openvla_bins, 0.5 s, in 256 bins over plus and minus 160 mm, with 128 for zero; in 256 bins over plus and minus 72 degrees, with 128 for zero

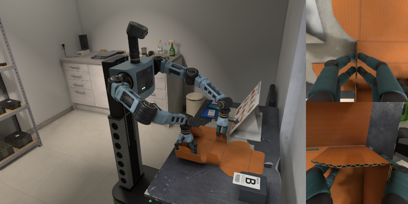R 202 298 1352, 7 91 42, -87 -15 46, 93, tips 19 -55 131, 19 55 131, -19 54 131, -19 -54 131. L 434 207 1405, 3 90 43, -46 39 -80, 1, tips 19 8 131, 19 -9 132, -19 -10 131, -19 7 132. Base. Camera 856, -7 -91 -41

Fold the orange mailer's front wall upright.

128 128 128 128 128 128 204 128 128 128 128 128 128 128 128 128 128 128 128 118 122 131 117 138 108 0 128 104 110 128 162 96 128 162 98 128 94 98 128 128 128
